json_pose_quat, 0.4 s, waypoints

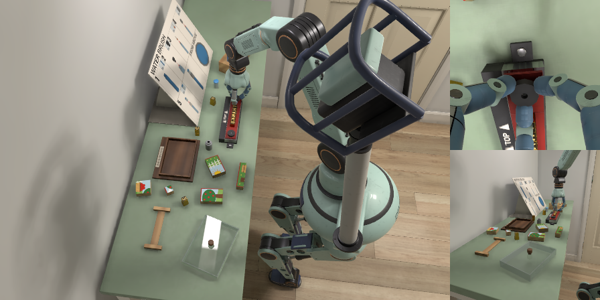R 374 -247 45, 0 0 -100, -90 43 0, 22, tips 0 -19 147, 15 9 146, -18 10 146. Base. Camera 90 792 1243, 17 -54 -82, -95 -30 0
{"arm": {"position": [0.374, -0.247, 0.045], "rotation": [0.001, -0.536, 0.844, -0.002], "gripper": 0.022, "thumb": [0.000, -0.019, 0.147], "index": [0.015, 0.009, 0.146], "middle": [-0.018, 0.010, 0.146]}, "base": [0.000, 0.000, 0.000]}

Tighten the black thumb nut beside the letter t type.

{"arm": {"position": [0.373, -0.247, 0.049], "rotation": [-0.003, -0.713, 0.702, 0.000], "gripper": 0.029, "thumb": [0.000, -0.023, 0.147], "index": [0.019, 0.011, 0.146], "middle": [-0.021, 0.012, 0.147]}}
